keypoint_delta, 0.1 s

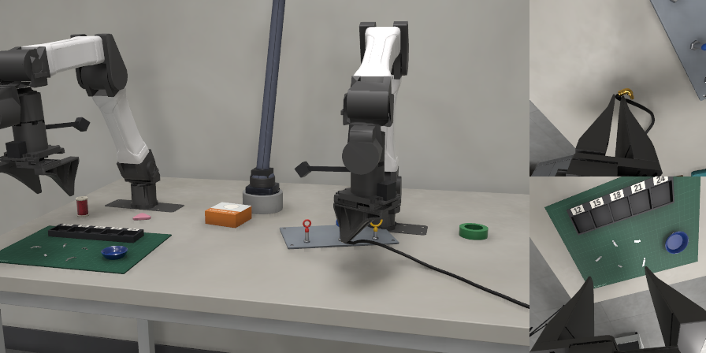R -417 275 1104, 3 100 4, 94 -2 -33, 75. L 145 341 999, 2 100 1, 70 -2 71, 9. Camera 403, 0 22 97, 100 1 0

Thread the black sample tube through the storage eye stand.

R500500500 L513501514491499496509499506
